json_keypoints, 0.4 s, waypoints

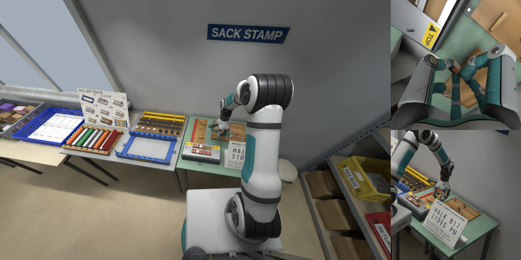R 561 -13 108, -12 3 -99, 86 -50 -12, 16, tips 0 -23 146, 26 -9 109, 7 10 147, -7 10 147, -26 -8 108. Base. Camera 19 184 851, 62 -2 -78, -3 -100 0
{"arm": {"points": [575.1, -17.5, 227.0, 545.2, -4.4, 110.1, 576.1, -22.5, 105.8], "thumb": [0.0, -23.1, 146.1], "index": [25.9, -8.5, 108.6], "middle": [7.1, 10.3, 146.5], "ring": [-7.2, 10.2, 146.7], "little": [-25.7, -7.9, 108.5]}, "base": [0.0, 0.0, 0.000]}

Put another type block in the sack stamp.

{"arm": {"points": [519.3, 75.4, 241.1, 487.3, 82.5, 125.1, 507.9, 77.8, 121.2], "thumb": [0.0, -13.6, 141.3], "index": [26.0, -8.6, 108.8], "middle": [2.5, 2.5, 141.9], "ring": [-3.3, 4.0, 142.7], "little": [-25.8, -7.9, 108.4]}, "base": [-0.1, 0.1, 0.000]}
